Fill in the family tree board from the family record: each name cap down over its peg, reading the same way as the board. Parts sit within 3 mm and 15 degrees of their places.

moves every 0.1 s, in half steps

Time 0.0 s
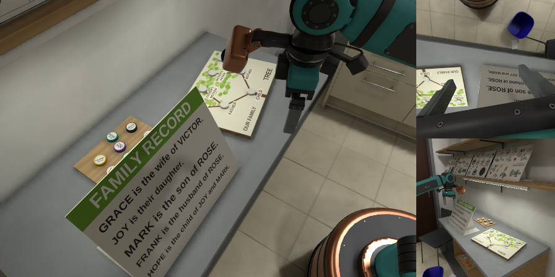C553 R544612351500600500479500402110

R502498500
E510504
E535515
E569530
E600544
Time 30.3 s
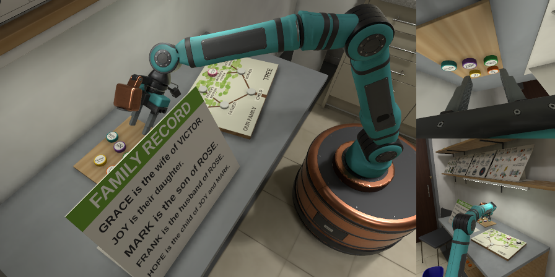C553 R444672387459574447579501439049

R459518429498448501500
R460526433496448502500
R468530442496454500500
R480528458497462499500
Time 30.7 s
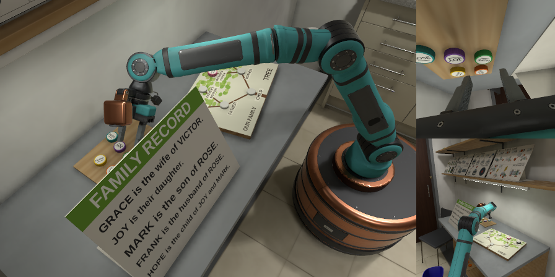C553 R438677377474574437593501463049

R489520474498474500500
hold
R501502496
hold
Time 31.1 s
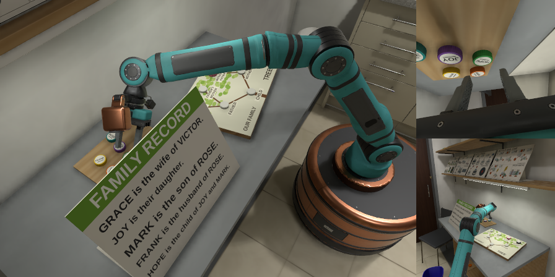C553 R437679374480573435596501471049

hold
hold
R499514492
R496530484
R496542482500500498500
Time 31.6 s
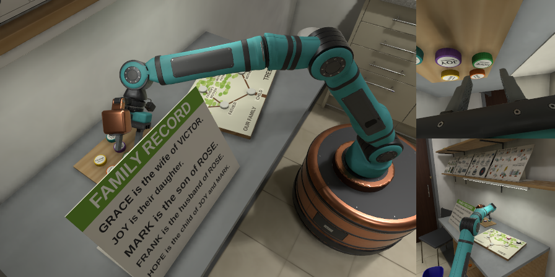C553 R436682373480573435596500471049

R499542490
R502532498
R502522502
hold
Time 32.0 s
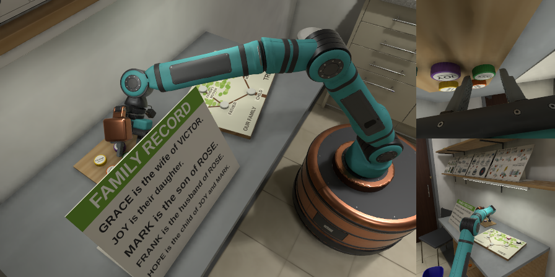C553 R436687372480573435596500471049

hold
hold
hold
R502498500500500500460
R502498500500500500460
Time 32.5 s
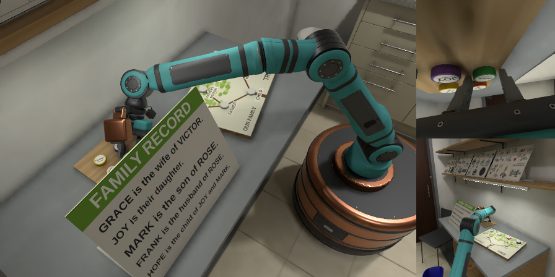C553 R436688372480573435596500471037

R502498500500500500460
R502496500500500502490
R502488500500500500490
R502472500500500500490
R503454510500504500500
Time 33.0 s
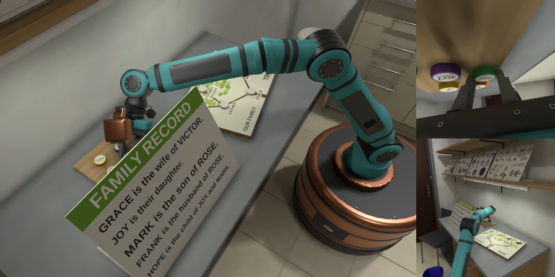C553 R436687372480573435596500471037

R505438524500512500500
R522432547500520500500
R549436570500526500500
R576448586500528502500
